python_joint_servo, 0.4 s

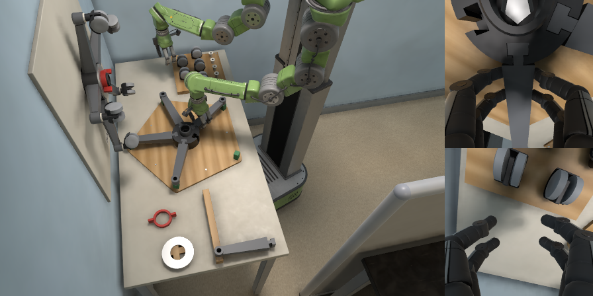R joints 48 -14 50 65 136 125 -3, 342 -493 103, 0 0 -100, -1 100 0, 61, tips 19 -38 146, 18 39 146, -18 39 146, -18 -38 146. L joints -43 -2 32 62 145 113 -69, 372 -93 39, -4 -1 -100, 26 -97 0, 33, tips 18 24 145, 18 -26 146, -18 -23 146, -18 24 146. Torso joints 829. Base. Camera 803 806 1259, -30 -48 -82, -86 52 1
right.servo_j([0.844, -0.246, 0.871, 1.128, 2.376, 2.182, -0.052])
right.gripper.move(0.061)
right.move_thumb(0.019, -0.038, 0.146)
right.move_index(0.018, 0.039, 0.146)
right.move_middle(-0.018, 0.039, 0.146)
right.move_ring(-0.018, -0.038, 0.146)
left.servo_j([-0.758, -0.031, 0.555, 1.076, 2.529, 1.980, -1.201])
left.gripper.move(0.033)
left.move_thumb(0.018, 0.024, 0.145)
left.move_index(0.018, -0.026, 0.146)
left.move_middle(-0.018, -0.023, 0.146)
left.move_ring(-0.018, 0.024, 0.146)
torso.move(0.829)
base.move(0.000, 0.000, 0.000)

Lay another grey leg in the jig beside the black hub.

right.servo_j([0.844, -0.249, 0.873, 1.130, 2.375, 2.184, -0.054])
right.gripper.move(0.060)
right.move_middle(-0.018, 0.038, 0.146)
left.servo_j([-0.774, -0.060, 0.570, 1.106, 2.504, 1.978, -1.185])
left.gripper.move(0.019)
left.move_thumb(0.018, -0.019, 0.120)
left.move_index(0.018, 0.032, 0.104)
left.move_middle(-0.018, 0.030, 0.106)
left.move_ring(-0.018, -0.031, 0.105)
